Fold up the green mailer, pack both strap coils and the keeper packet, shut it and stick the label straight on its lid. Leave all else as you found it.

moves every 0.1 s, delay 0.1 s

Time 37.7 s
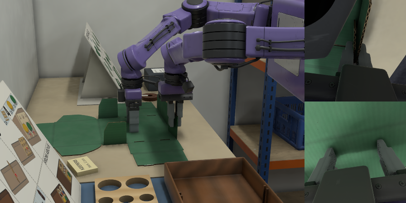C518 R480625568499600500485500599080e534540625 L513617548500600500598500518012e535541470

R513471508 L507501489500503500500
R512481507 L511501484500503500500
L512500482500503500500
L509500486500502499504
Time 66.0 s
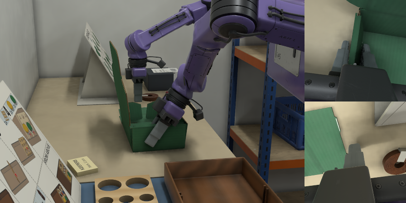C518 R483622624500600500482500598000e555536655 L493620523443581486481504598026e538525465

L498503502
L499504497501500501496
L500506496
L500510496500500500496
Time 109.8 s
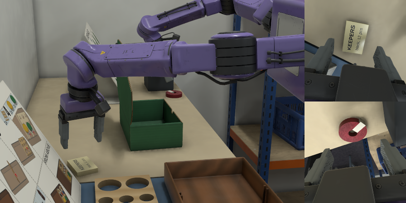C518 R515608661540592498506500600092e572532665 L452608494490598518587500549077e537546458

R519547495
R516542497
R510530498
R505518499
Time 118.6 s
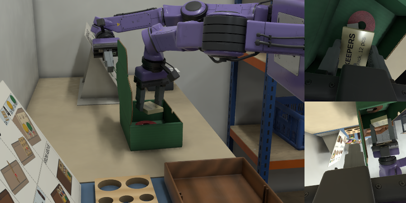C518 R462584591519553418598497521000e534544625 L494605555490598518587500550053e535538470

L500536499e499521501
L501545499
L500540500
L500527500
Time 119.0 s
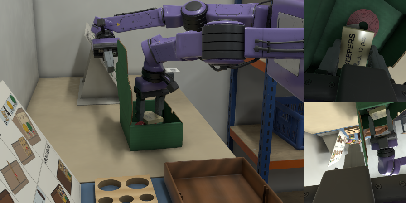C518 R462584591519553418598497521000e534544625 L494615555490598518587499549053e534542471

L500516500
L501508500
L501503500500500500513
hold
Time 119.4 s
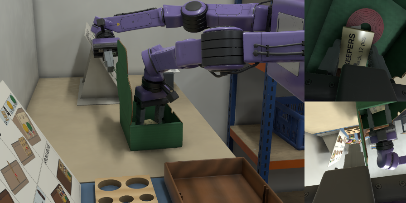C518 R462584591519553418598497521000e534544625 L494621555490598518587500549053e534545472

hold
L500500500
L500498500
L500486500
L500471500
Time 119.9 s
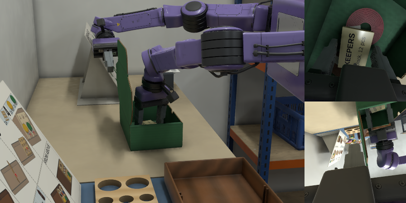C518 R462584591519553418598497521000e534544625 L494621555490598518587500549066e534545472

L501461499e501480494
L503458498500498500500e501477495
L505459495499483497500e502474497
L506460492497466494500e504466501
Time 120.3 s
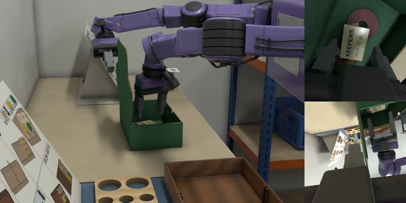C518 R462584591519553418598497521000e534544625 L494610555490598518586500550066e534540470

L508464485496452492500e505462503
L510469479495445491500e508460499
L511475472495443490500e509462496
L511478467495442490500e511464493
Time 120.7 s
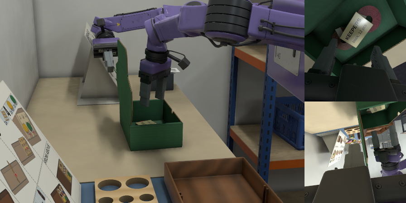C518 R462584591519553418598497521000e534544625 L497599550491599510553497585066e536529470

R500500499 L511481464495442490500e512466491
L510482464497442489500e513469487
L506478464504444485500e513478474
L500473464513446482474e514488458
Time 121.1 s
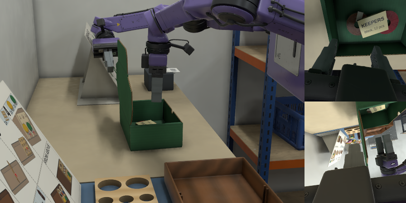C518 R462584591519553418598497521000e534544625 L500592540498600502494498600066e539518468

L496469464521447480500e516497445
L494467464525448479500e520503438
L493467464527449479500e525506436
L492466465527449479500e529508438
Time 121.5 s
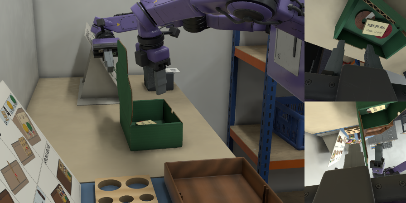C518 R462584591519553418598497521000e534544625 L499583529511596526440486578040e544515453

L490467466527449480500e533509441
L487467467527449480500e535512445
L480471471527449480500
L472476476527451480500
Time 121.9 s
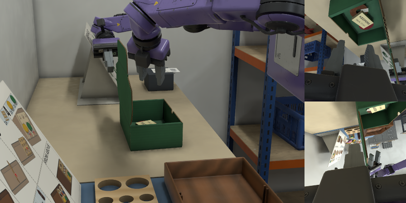C518 R462584591519553418598497521000e534544625 L496573519506582557406486530040e554518434

L463484483522459483500
L459491490517469488500
L467496496510481493500
hold
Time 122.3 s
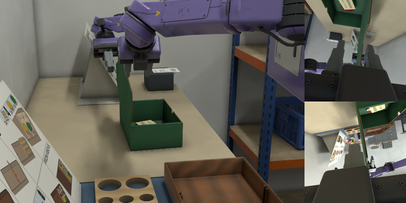C518 R462584591519553418598497521000e534544625 L485568513491566574401502486040e560521426

L492499500502496499500
hold
hold
hold
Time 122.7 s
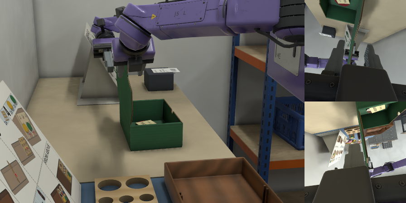C518 R462584591519553418598497521000e534544625 L482568513488564576402504480040e559522427

L496512521e488505510
L492524543500500501500e476507523
L489535561e466510535
L488537566500500501484e465510541
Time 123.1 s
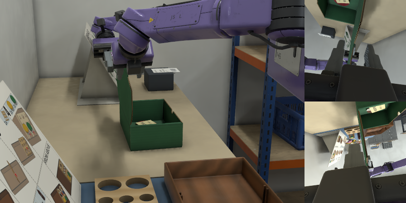C518 R462584591519554418598497521000e534544625 L480571520488564576402504480040e556523429

L492528550500500501500
L496517530
hold
R502499498 L500502503500500501476
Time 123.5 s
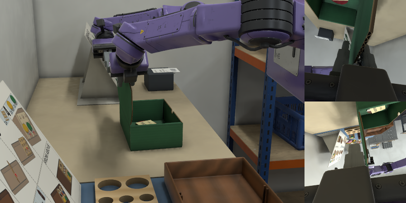C518 R462584591519553418598497521000e534544625 L478580535488564575402504481024e547525440

R504503496500501500500 L500500500
R507507494500502500500
R512507495
R517504495500501500510
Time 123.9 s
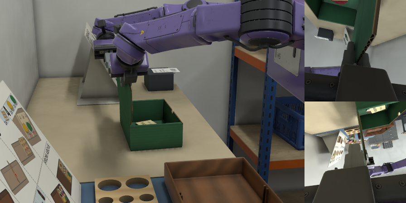C518 R463585590518553417598497520000e535542627 L478580535487564576402503481007e547525440

R521500493
R523499489500500500529
R522499480
R520499472500500500513
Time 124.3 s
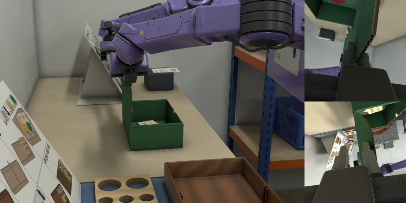C518 R469586588518554417598497519029e540536636 L478580535488564576402503483007e547526440

R516499466
R512500465499500500503
R506500469
R499500475499500500492
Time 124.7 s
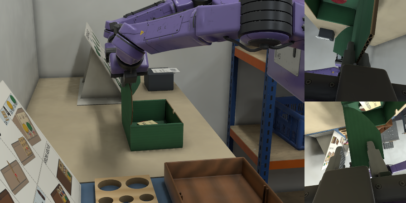C518 R474586578518554417598498519045e543532640 L478580535488564576402503482007e547526440

R493500482
R490500488500500500485
R492500493
R495500495500500500490
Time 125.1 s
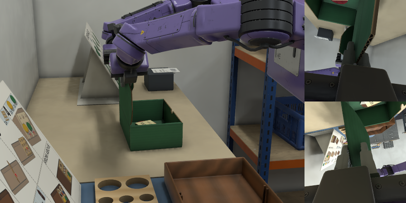C518 R472586573518553417598498520022e541532637 L478580535487564575402503480007e547525440

R498500497500500500490
R500500498500500500494
R500500498500500500494
hold
